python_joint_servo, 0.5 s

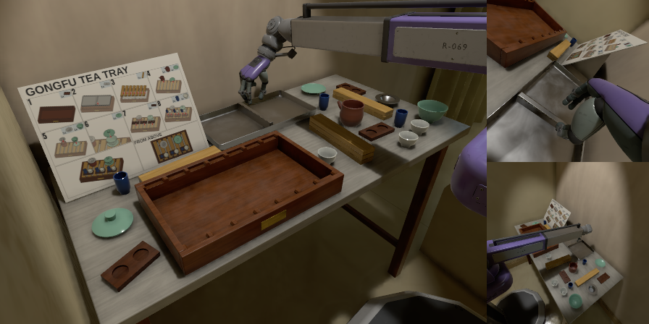R joints 7 81 297 37 -83 -95, 814 19 85, 0 0 -100, 13 99 0, 36, tips 15 22 122, 24 73 123, 6 73 123, -8 31 79, -19 32 71. Torso joints 683. Base. Camera 30 740 575, 62 -53 -58, -66 -75 -3
arm.servo_j([0.121, 1.422, 0.297, 0.649, -1.445, -1.653])
arm.gripper.move(0.036)
arm.move_thumb(0.015, 0.022, 0.122)
arm.move_index(0.024, 0.073, 0.123)
arm.move_middle(0.006, 0.073, 0.123)
arm.move_ring(-0.008, 0.031, 0.079)
arm.move_little(-0.019, 0.032, 0.071)
torso.move(0.683)
base.move(0.000, 0.000, 0.000)

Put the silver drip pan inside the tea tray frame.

arm.servo_j([0.120, 1.401, 0.301, 0.658, -1.436, -1.671])
arm.move_ring(-0.008, 0.031, 0.078)
arm.move_little(-0.018, 0.032, 0.071)
